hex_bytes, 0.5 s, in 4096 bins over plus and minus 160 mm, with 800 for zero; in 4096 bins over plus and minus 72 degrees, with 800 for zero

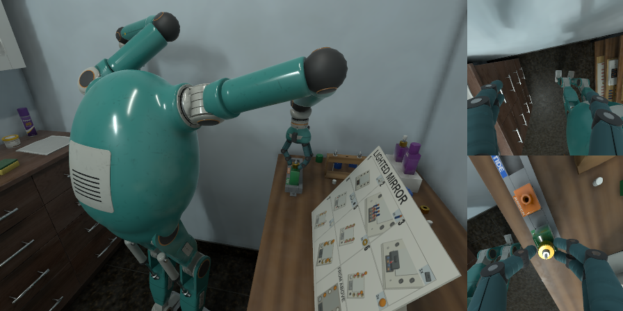R 222 450 828, 0 100 -1, 82 0 -57, 26, tips 0 -22 145, 12 21 146, -12 21 146. L -464 239 1186, 0 100 0, 88 0 -48, 126, tips 0 75 145, 12 -74 147, -12 -74 147. Base. Camera 559, -1 45 90, 100 3 0

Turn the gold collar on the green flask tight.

7F08157FE80080B1BCCA7800800800800800800800800800800800800800800800000800800800800800800800800800800800800
